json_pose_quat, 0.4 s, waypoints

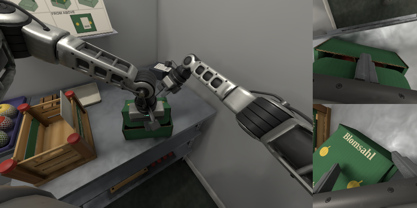R 529 104 115, -19 61 -77, 80 -35 -48, 109. L 364 106 98, 0 1 -100, -32 95 0, 0. Base. Head 13 46. Camera 119 18 497, 68 15 -72, 22 -98 0
{"right": {"position": [0.529, 0.104, 0.115], "rotation": [0.334, -0.820, -0.461, -0.069], "gripper": 0.109}, "left": {"position": [0.364, 0.106, 0.098], "rotation": [0.002, -0.165, 0.986, 0.003], "gripper": 0.000}, "base": [0.000, 0.000, 0.000], "head": [0.220, 0.801]}

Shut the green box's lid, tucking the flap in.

{"right": {"position": [0.528, 0.103, 0.113], "rotation": [0.337, -0.819, -0.460, -0.064], "gripper": 0.108}, "left": {"position": [0.368, 0.107, 0.100], "rotation": [-0.001, -0.162, 0.987, 0.000]}}
